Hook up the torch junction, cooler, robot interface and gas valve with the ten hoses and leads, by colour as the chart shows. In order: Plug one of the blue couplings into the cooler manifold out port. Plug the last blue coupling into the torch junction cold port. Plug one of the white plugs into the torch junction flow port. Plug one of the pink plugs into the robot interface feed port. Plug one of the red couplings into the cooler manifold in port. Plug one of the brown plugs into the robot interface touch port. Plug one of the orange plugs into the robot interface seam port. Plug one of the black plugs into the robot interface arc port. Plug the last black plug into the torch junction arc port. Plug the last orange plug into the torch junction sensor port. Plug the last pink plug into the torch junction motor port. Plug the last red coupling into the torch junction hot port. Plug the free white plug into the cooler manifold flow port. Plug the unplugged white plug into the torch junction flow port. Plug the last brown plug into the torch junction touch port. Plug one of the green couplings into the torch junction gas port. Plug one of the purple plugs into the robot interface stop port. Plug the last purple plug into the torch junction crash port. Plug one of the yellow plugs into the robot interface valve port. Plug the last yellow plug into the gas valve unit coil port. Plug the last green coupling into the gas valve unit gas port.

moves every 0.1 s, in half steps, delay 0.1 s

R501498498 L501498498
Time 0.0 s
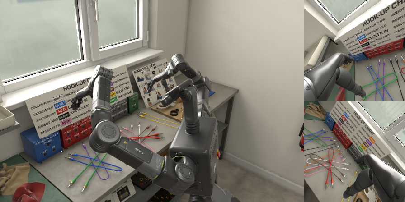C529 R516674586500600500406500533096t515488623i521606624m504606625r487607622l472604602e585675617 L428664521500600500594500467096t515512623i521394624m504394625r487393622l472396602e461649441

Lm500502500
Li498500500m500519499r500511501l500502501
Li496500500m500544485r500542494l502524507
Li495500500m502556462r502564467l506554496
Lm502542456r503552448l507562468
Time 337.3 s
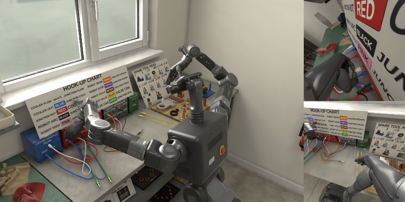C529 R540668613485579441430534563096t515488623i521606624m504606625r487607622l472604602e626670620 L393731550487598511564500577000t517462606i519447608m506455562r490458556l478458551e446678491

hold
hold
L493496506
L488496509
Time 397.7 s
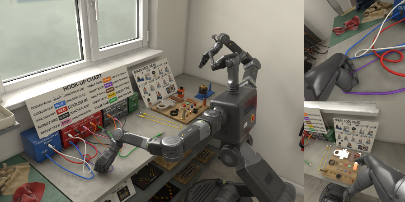C529 R604668689485579441430534563096t515488623i521606624m504606625r487607622l472604602e691670696 L440752509482597514559500580000t518463606i519445608m506457574r490460566l479461560e529692480

Lt500498501i501504500
Lt500497500i501504499
Lt500496500i501504499
Lt499496500i500505499
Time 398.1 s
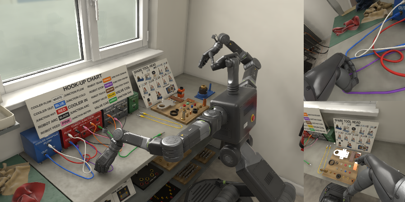C529 R604668689485579441430534563096t515488623i521606624m504606625r487607622l472604602e691670696 L440752509482597514559500580000t518462607i519448608m506457574r490460566l479461560e529692480

Lt500495497i501505497r500500499l500500499
Lt502485490i503515489m500500498r500500497l500500498
L500502500t504476482i506522481m500500497l501500497
Lt504474479i506524478m500500497r500500497
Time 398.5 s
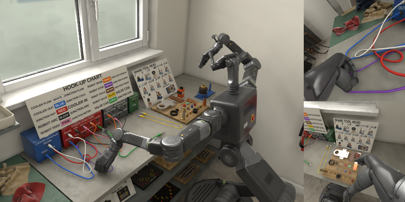C529 R604668689485579441430534563096t515488623i521606624m504606625r487607622l472604602e691670696 L440752510482597514559500580000t518461606i520448608m506457573r490460564l479461558e529692480

Lt504474480m500500497r500500497l501499497
Li506523479m500500497r500500497
Lm500500497r500500497l500500498
Li506524479m500500497r500500497l500500498
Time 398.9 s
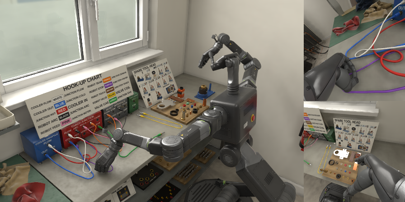C529 R604668689485579441430534563096t515488623i521606624m504606625r487607622l472604602e691670696 L440752510482597514559500580000t518461607i519449608m506457569r490460561l479460555e529692480

Lm500500497l500500498
Lm500500497r500499497l500499498
L504500501500498500500i506524478m500500497l500499498
L513500501t504474479
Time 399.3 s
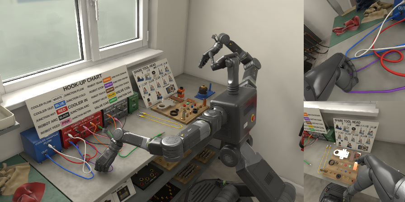C529 R604668689485579441430534563096t515488623i521606624m504606625r487607622l472604602e691670696 L440752510482597514559500580000t518461607i519448608m507456565r490460558l479460553e529692480

L525500502500498500500m500499498r500499499l500499499
L540500505500496500500l500499499
L551500506500494500500m500499499r499499499
L555500507500494500500r499499499
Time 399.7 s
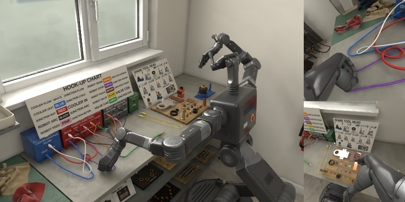C529 R604668689485579441430534563096t515488623i521606624m504606625r487607622l472604602e691670696 L445752510481597513557500582000t518460607i519448608m507456563r490458557l478458551e531692478

L556500501r499498499e525504477
L554500495500496500500e529506475
L553500489r500499500e535504473
L552498484e535502475
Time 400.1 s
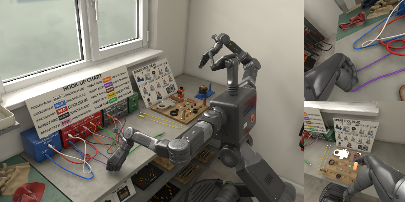C529 R604668689485579441431534563096t515488623i521606624m504606625r487607622l472604602e690671697 L455752510481597512555500584000t518460607i519448608m507455563r490457556l478458551e536692474

L550500478500498498500
L550500478
L548500478
L547498481500498500500
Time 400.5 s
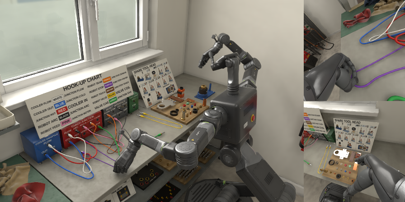C529 R604668689485579441430534563096t515488623i521606624m504606625r487607622l472604602e691670696 L465752507481597512554500584000t518460607i519448608m507455563r490457556l478458551e544692469

L539498482
L528498487
L517498492
hold
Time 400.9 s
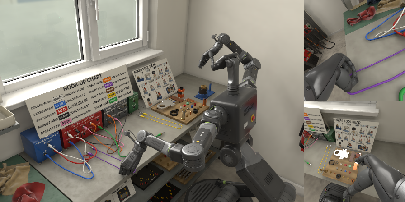C529 R605668689485579441430534563096t515488623i521606624m504606625r487607622l472604602e691670696 L472752503481597512553500585000t518460607i519448608m507455563r490457556l478458551e551691465

Lt503477482i505522481m500499499r500500499
Lt503481486i505519485m500499498r500499498l500499499
Lt502485490i503515489
Lt502486491i503514490r500499499
Lm500500501
